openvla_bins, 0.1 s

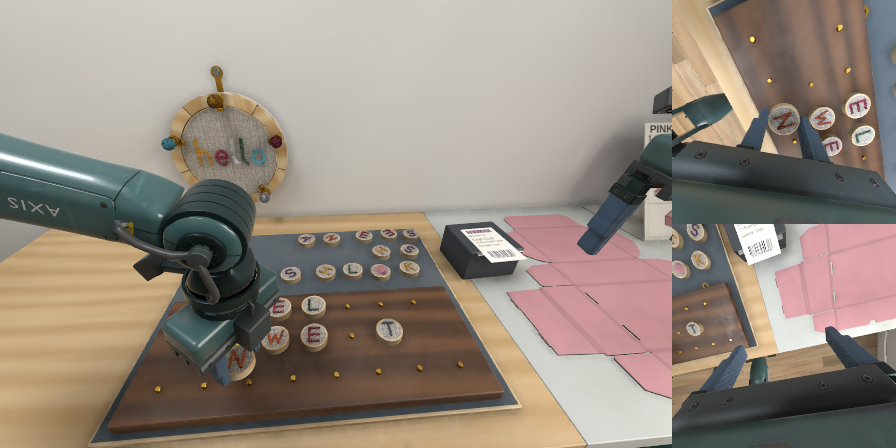R 358 18 319, 0 77 64, 100 -5 5, 110. L -125 169 345, -12 81 58, 49 -46 74, 41. Base. Camera 413, 0 -85 -53

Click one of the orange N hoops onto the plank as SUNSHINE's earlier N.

128 128 128 128 128 128 255 131 135 131 128 128 128 71 128 128 128
